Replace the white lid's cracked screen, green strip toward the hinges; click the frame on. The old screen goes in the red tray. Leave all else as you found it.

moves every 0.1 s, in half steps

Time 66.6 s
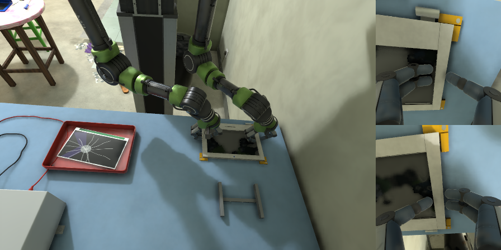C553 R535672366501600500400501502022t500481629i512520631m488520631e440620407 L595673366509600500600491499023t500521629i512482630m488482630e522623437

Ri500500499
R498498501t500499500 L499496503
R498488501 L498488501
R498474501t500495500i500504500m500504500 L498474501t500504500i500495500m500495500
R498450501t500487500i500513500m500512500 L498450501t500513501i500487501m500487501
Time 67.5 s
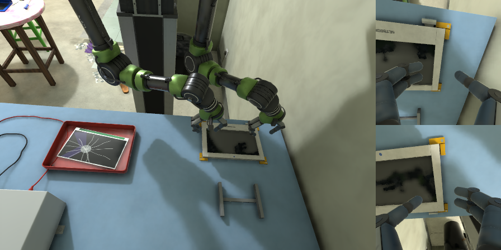C553 R535655366502600499400502502058t500461637i512537638m488537638e441619406 L595656366509600500600491499058t500539637i512464638m488464638e524623435

R498404501 L496404501
R496424501 L498424501
R498444501 L496446501
L499468503
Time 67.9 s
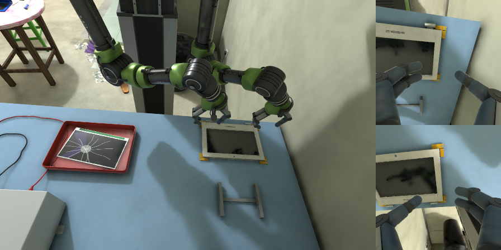C553 R535643366502600499400502501059t500461637i512537638m488537638e444618404 L595644366509600500600491499059t500539637i512463638m488463638e526624432

R499482503
hold
R497498503
hold
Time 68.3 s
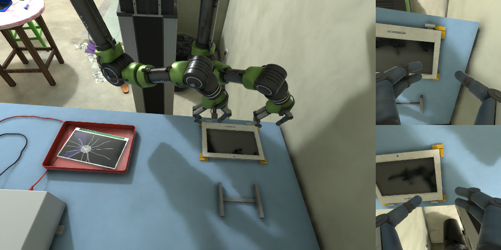C553 R535642366502600499400502501059t500461637i512537638m488537638e445618404 L595643366509600500600491499059t500539637i512463638m488463638e527624431

L496498501
hold
hold
R496500501
